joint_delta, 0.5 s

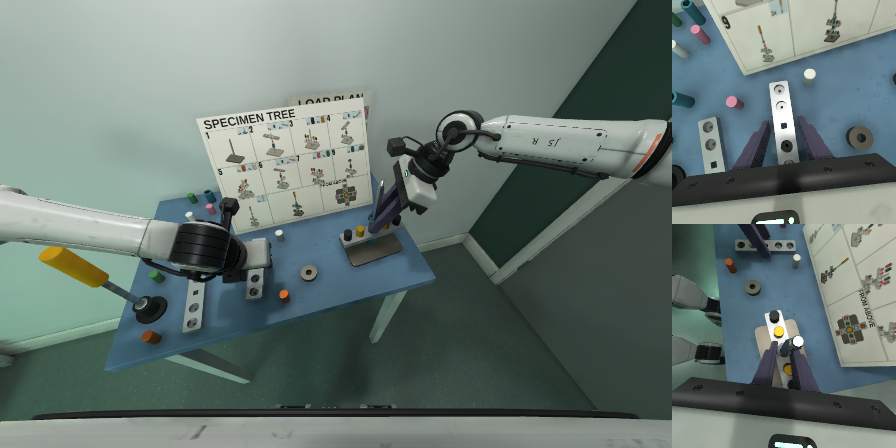R joints 95 39 -104 92 -70 59 -42, 504 -96 890, 1 42 -91, 100 -4 0, 24. L joints 97 45 -123 129 -131 69 104, 428 198 818, 42 6 -91, 15 -99 0, 52. Torso joints 342. Base. Head 0 50. Camera 147 0 1307, 65 0 -76, 0 -100 0

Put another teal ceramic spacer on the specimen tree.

R500500500500500500500517 L500500500500500500500471
